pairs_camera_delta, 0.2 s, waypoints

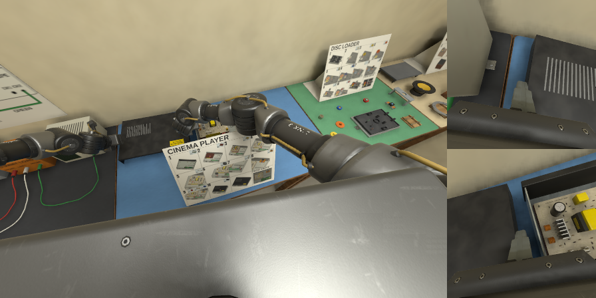R -187 -118 813, -13 -10 99, 97 -21 10, 0. L -542 -43 772, -15 -10 98, 97 -21 12, 0. Base. Camera 701, 0 -48 -88

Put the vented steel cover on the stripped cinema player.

R: position x=-4 y=-9 z=-19 rotation rx=-0.1 ry=-0.4 rz=+0.4 | L: position x=+4 y=-12 z=-17 rotation rx=-0.2 ry=+0.7 rz=+0.3 | base forward=+0 left=+0 turn_left=+0.0
